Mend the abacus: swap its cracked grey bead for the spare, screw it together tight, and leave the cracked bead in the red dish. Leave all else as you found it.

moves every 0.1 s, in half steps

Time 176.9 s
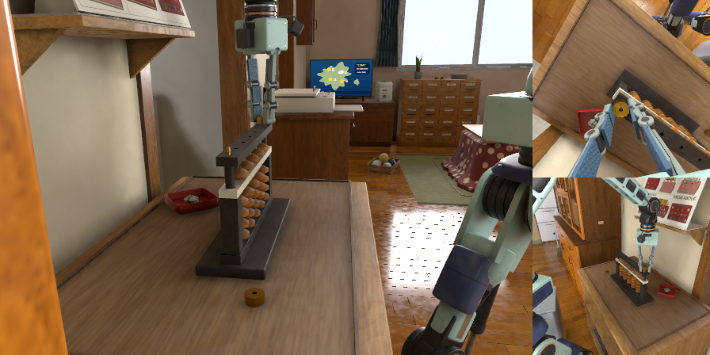C515 R500531479499600500558501418026e576418466

R501500502500616500500e492496475
R501500502500616500500
R501500502499616498500
R501498502499616498500
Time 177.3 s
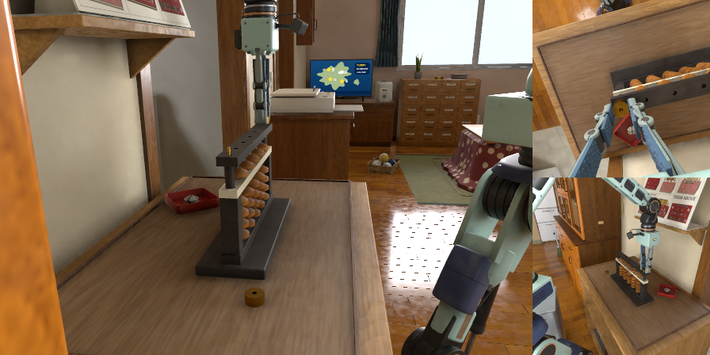C515 R500531480500600500474500404026e574418460

R503498501500620500500
R503498501500618500500
R503498501500618500500
R502498499499618498500e492500477
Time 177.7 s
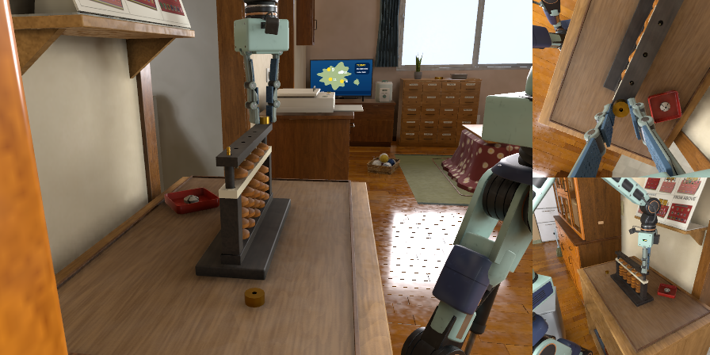C515 R500531480499600500408499460026e571417453

R502498499500618500500
R502498499500620500500
R502498499500618500500
R502498499500620500500
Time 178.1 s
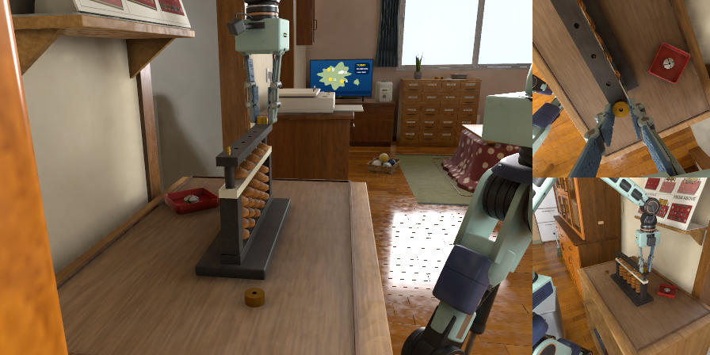C515 R500531480499600500412499547026e570417447

R501498497500618500500
R501498497499618498500
R499498498499608498510e490506476
R499498498502572499500
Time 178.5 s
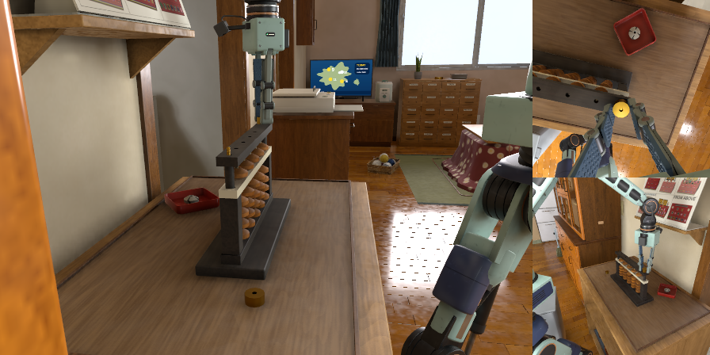C515 R500531480498600500475499597031e567418440

R500500500502528499500
hold
hold
hold
hold
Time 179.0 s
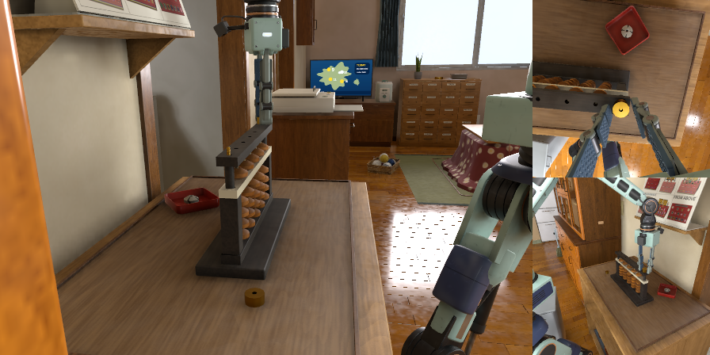C515 R501531480499600501481499598037e567418439

hold
R500500500500450500500
R500500500500400500500
R501498502500382500500
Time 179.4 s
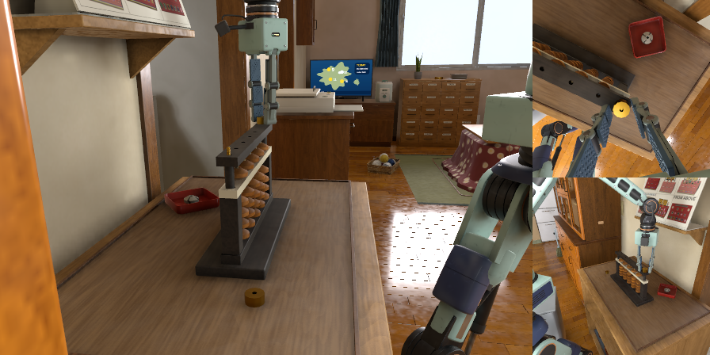C515 R501531480499600501447499585037e568418442

R499500503500382500500
R498500501500382500500
R498500501500382500500
R500500500500384500500e512498536
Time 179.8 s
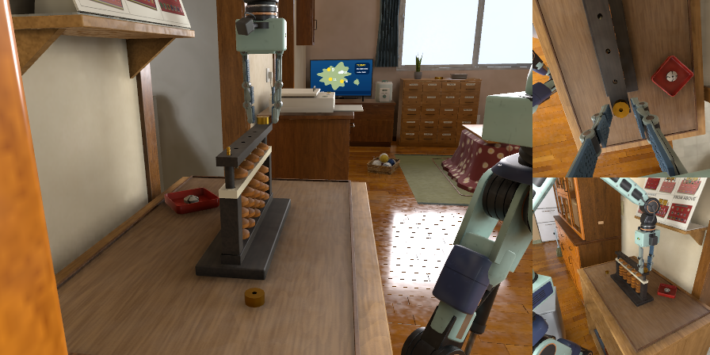C515 R500531480499600500400499501037e570417448

R500500500500380500500
R500500500499380498500
R499500498499382498500
R500500500500384500500
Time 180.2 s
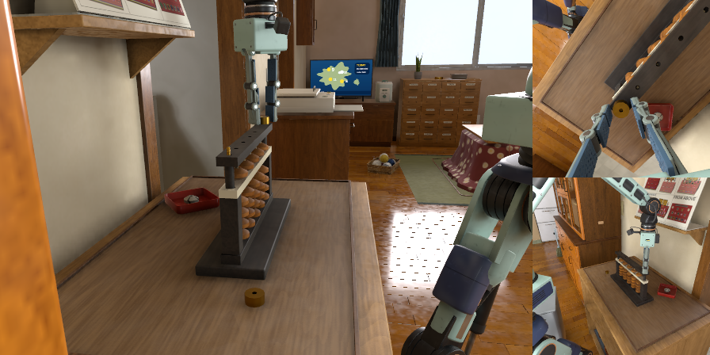C515 R500531480500600500438500422037e572417455

R500500500500382500500
R500500500500382500500
R499500498500380500500
R500500500500382500500e512506536
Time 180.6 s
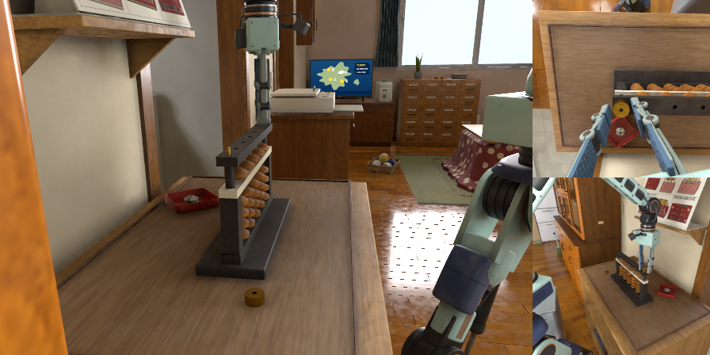C515 R500531479500600501523501403037e574418461

R502500499500382500500
R502502499500384500500
R501502497500382500500
R500500500500382500500
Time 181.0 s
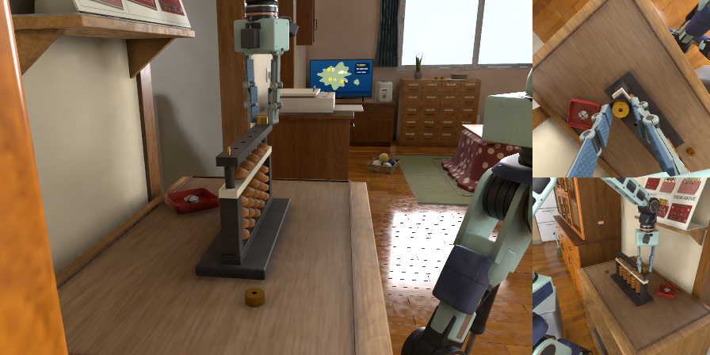C515 R500531479499600501590501456037e577419468

R501500502500380500500
R502500499500382500500
R502500499500382500500e510516540
R500500500500384500500
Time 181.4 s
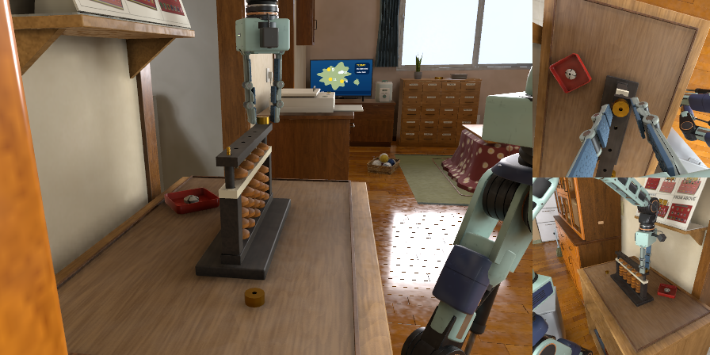C515 R500531479499600501591501542037e579421475

R501500502500390500500
R500500500500430500500
R500500500500476500480
hold
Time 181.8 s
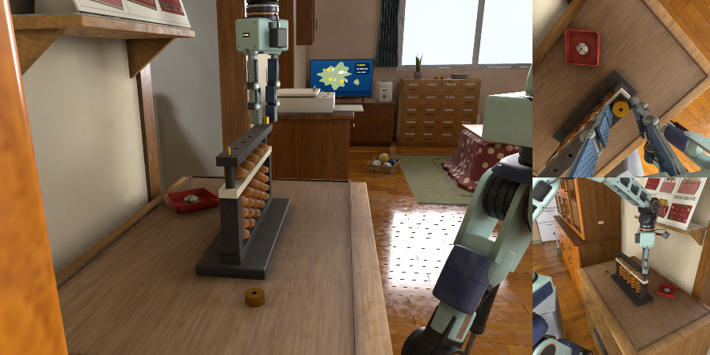C515 R500531479499600500565500576033e580424480

hold
hold
hold
hold
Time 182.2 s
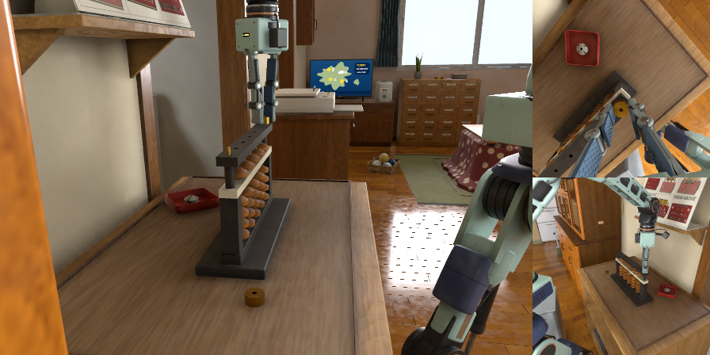C515 R500531479499600500565500576025e580424480

R500500500500508500500
R500500500500550500500
R500500500500594500500
R499500498500616500500
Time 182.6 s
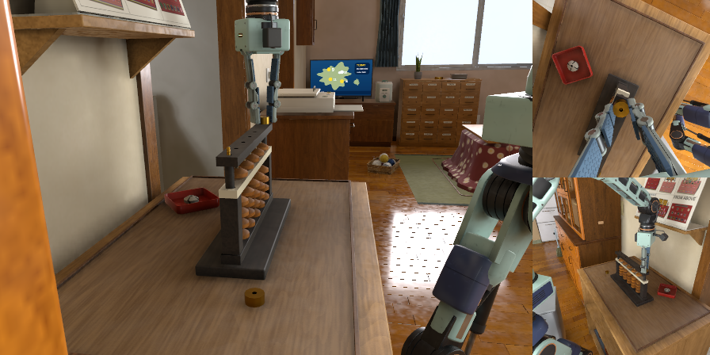C515 R500531479499600501593501537025e579422477

R500500500500618500500
R500500500500616500500e490490472
R500500500500618500500
R500500500500618500500
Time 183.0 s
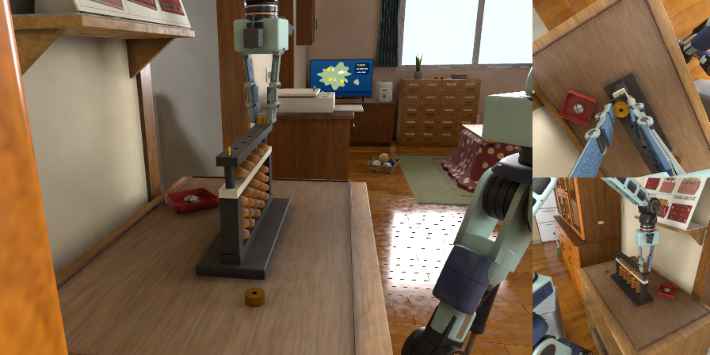C515 R500531479499600501592501461025e577419470

R500500500500618500500
R500500500500618500500
R501500502500620500500
R501500502500616500500
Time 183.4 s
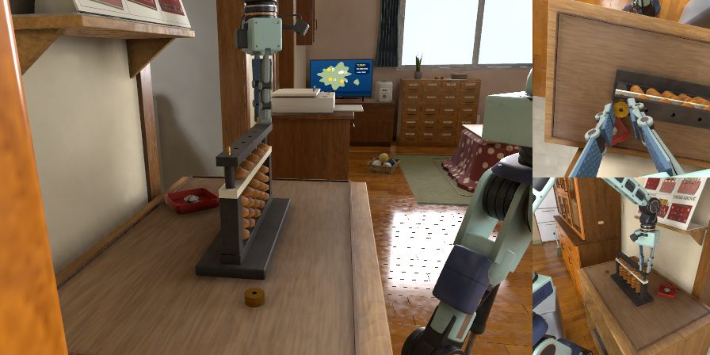C515 R500531479500600501517501401025e574418462

R501500502500618500500e492498477
R501500502500620500500
R501500502500620500500
R501500502500620500500
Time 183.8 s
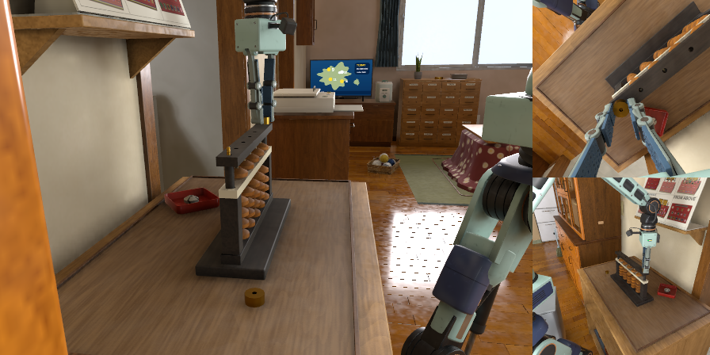C515 R500531480500600500433500426025e572417456

R503500501500620500500
R502500499500618500500
R502500499500620500500
R502500499500620500500
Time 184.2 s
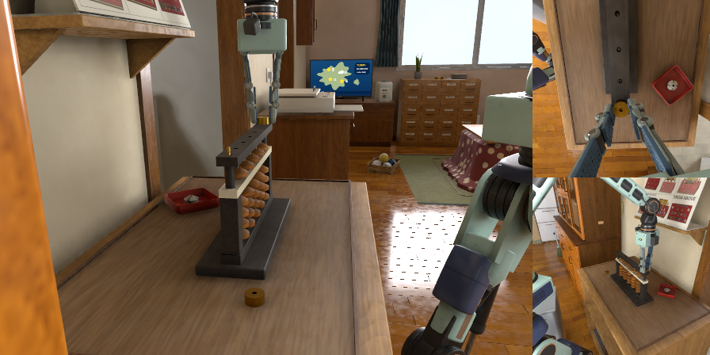C515 R500531480500600500400500506025e570417449

R502500499500620500500e494500476
R502500499500620500500
R502500499500620500500
R502500499500618500500
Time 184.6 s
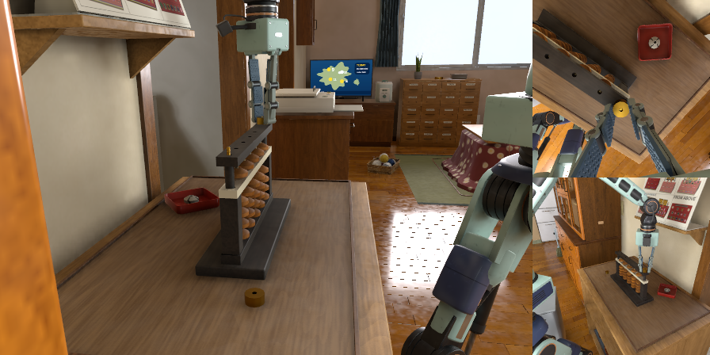C515 R501531480499600500443499582025e568418443

R502500499500608500512
R502500499500570500500
R499500498500528500500
hold
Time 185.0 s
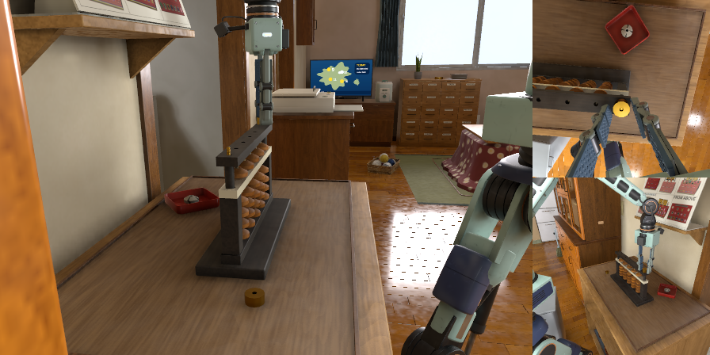C515 R501531480499600500483500599037e567419439

R500500500
hold
hold
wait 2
R498500501500450500500
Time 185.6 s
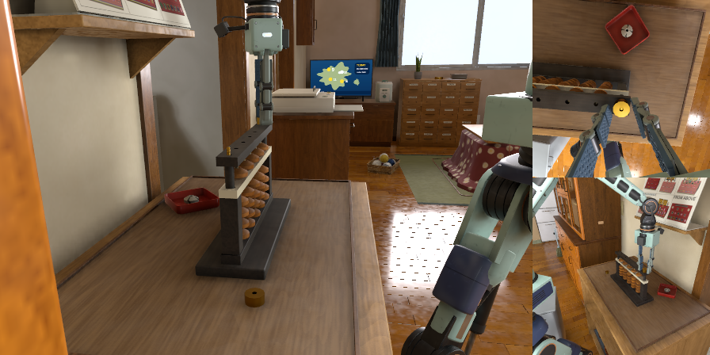C515 R501532480499600500482500598037e567419439

R499500503500400500500
R499500503500386500500
R500500500500382500500e514494536
R500500500500380500500
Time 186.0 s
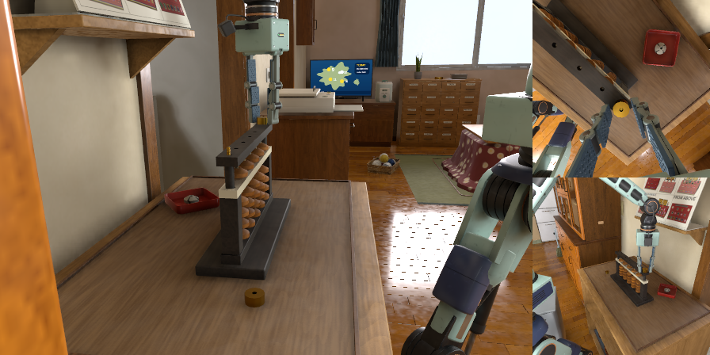C515 R500532480499600500424499564037e569418445

R499500503500380500500
R498500501498384501500
R497500499498382501500
R500498500500382500500
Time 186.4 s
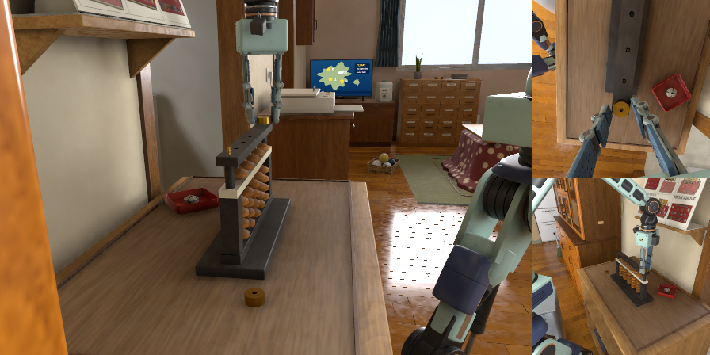C515 R500532480499600500405499469037e571417452

R500500500500382500500
R499500498500382500500e510502533
R499500498500382500500
R500500500500384500500
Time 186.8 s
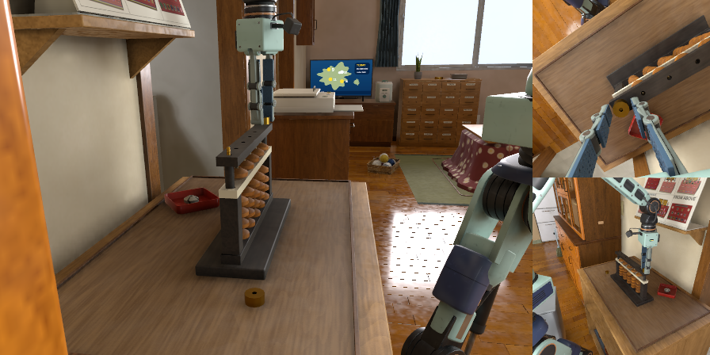C515 R500531480500600500466500406037e573418458

R500500500500384500500
R500502500500380500500
R501502497500382500500
R501500497500380500500e511506535
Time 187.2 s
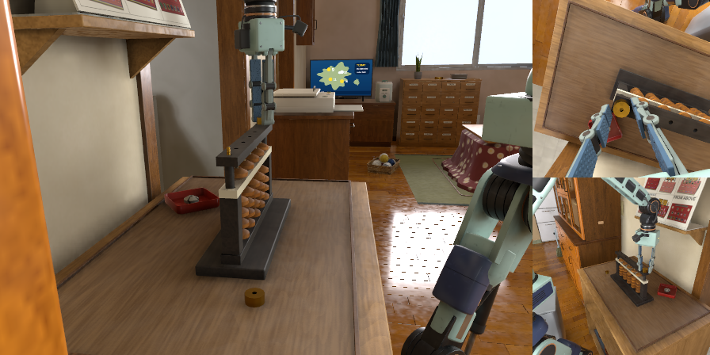C515 R500532479500600501552501415037e575418464

R502500499500384500500
R503500501500382500500
R502500499500384500500
R500500500500384500500
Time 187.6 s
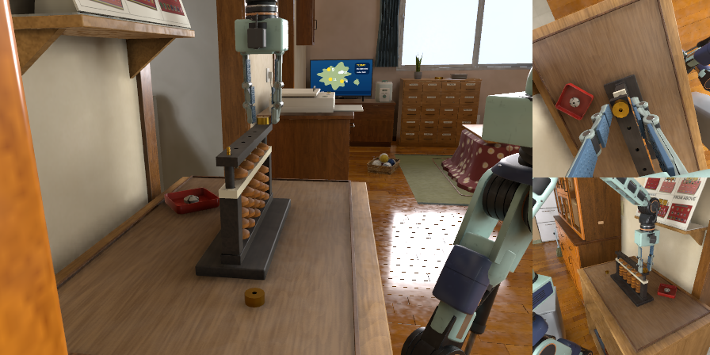C515 R500532479499600501599501487037e578420471

R500502500500382500500e510516537
R500500500500384500500
R501500502500390500500
R500500500500432500500
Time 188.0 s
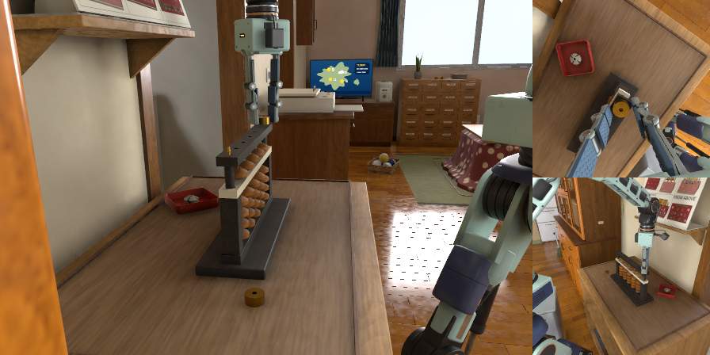C515 R500532479499600501574500567037e580423479

R500502500500476500480
R500500500
hold
hold
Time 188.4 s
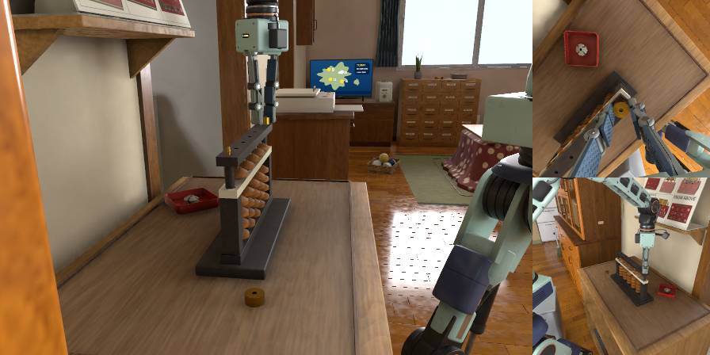C515 R500532479499600501566500575027e580424480

hold
hold
R500498500500508500500
R500500500500550500500
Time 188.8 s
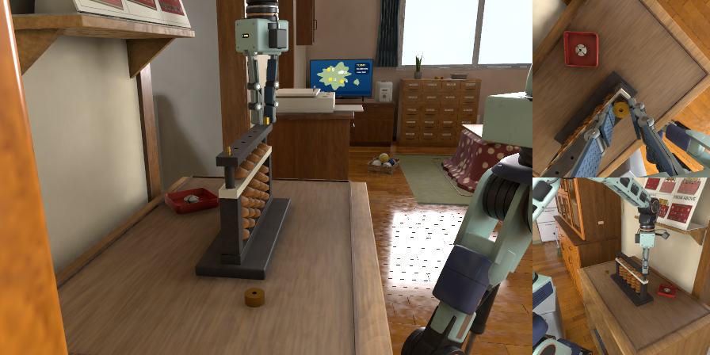C515 R500532479499600501568500573027e580424479

R500500500500594500500
R500500500500616500500e491486471
R500500500500618500500
R500500500500618500500
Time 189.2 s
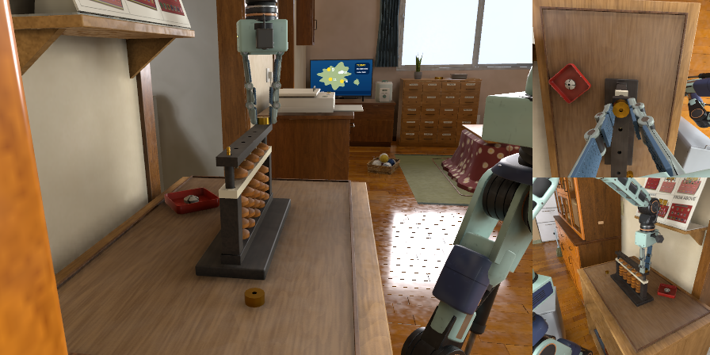C515 R500532479499600501600501502027e578421473

R500498500500616500500
R500498500500618500500
R500498500500620500500
R500498500500618500500
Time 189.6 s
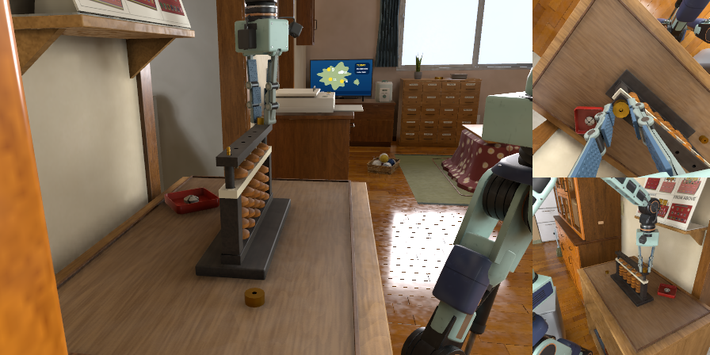C515 R500532479499600500565501424027e576419466

R500498500500618500500e489496474
R500498500499618498500
R501498502499616498500
R501498502500620500500
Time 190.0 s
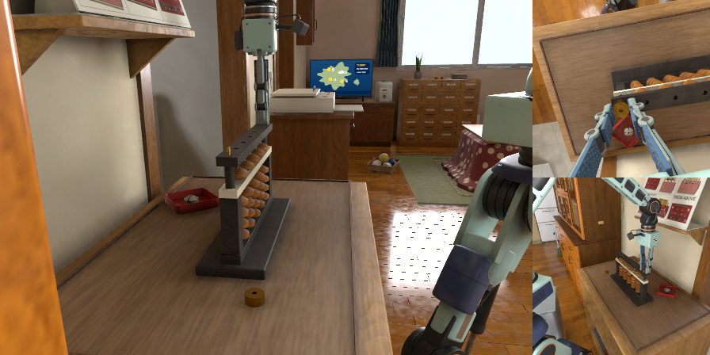C515 R500532479500600500481500402027e573418460

R501498502500620500500
R501498502500620500500
R501498502500620500500
R500498500500616500500e494500476
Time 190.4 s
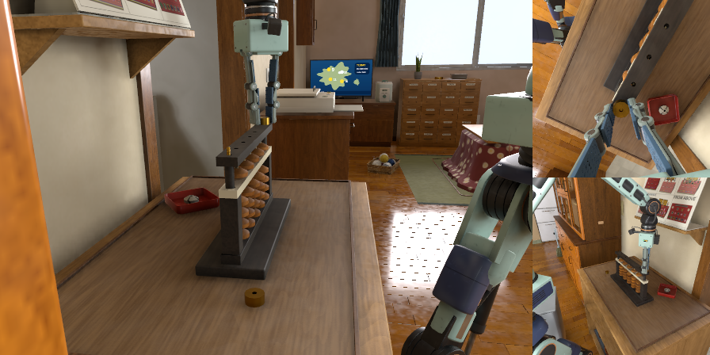C515 R500532480500600500411499454027e571417453

R500498500500616500500
R502498499500618500500
R502498499502618499500
R502498499502618499500
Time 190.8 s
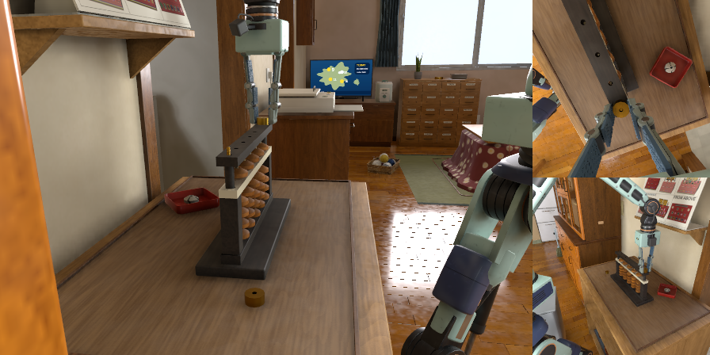C515 R500532480499600500408499540027e569417447

R502498499500620500500
R502498499500620500500
R502500499500610500500e490504476
R499500498500570500500
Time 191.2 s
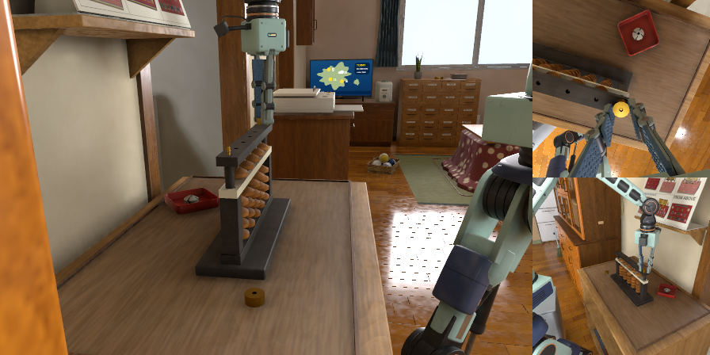C515 R501532480499600500462499593026e567418440

hold
hold
hold
R502500499500530500500
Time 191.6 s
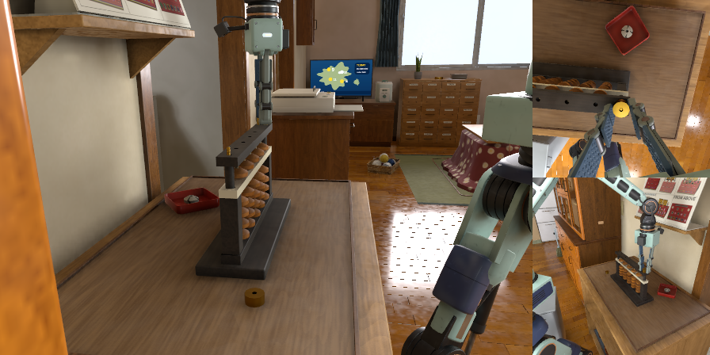C515 R501532480499600501482499598027e567418439

R502500499500556500500
R502500499500542500500
hold
hold
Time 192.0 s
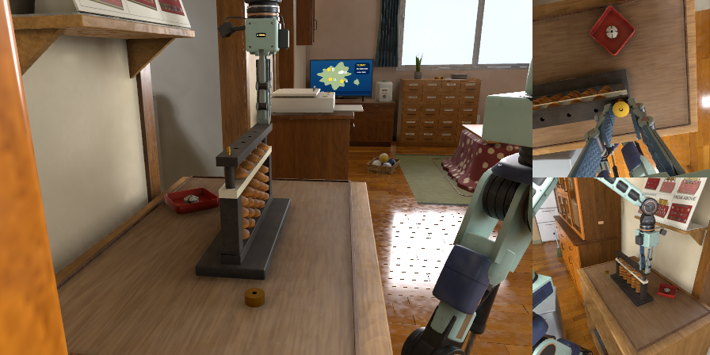C515 R501532480498600501508499600027e566419437

R500500500500500500510
hold
hold
hold
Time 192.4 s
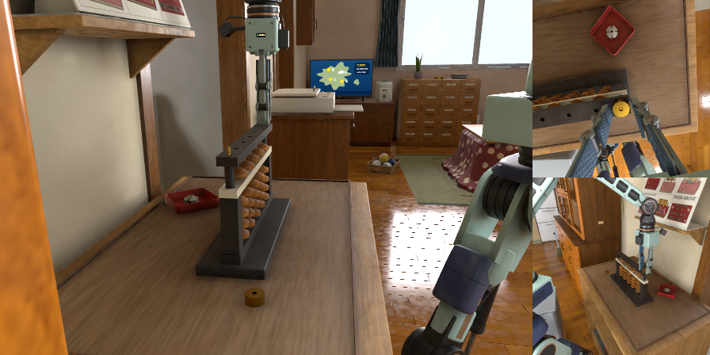C515 R501532480498600501508499600037e566419437

R500498500
R500488500
R500474500
R500466500
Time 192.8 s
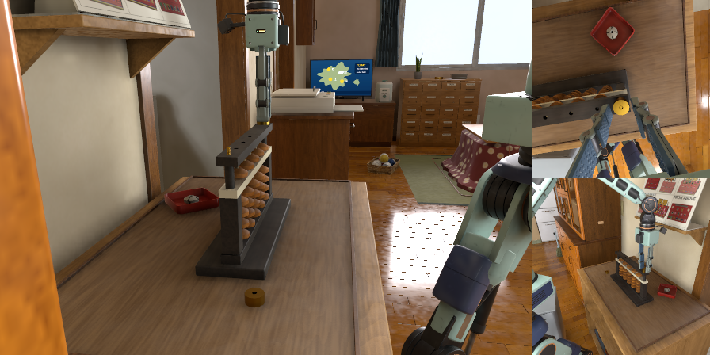C515 R501529480498600501508499600037e567418437

R503464496500498500500
R515464481499478498500
R529468460500456500500
R530478432500436500500
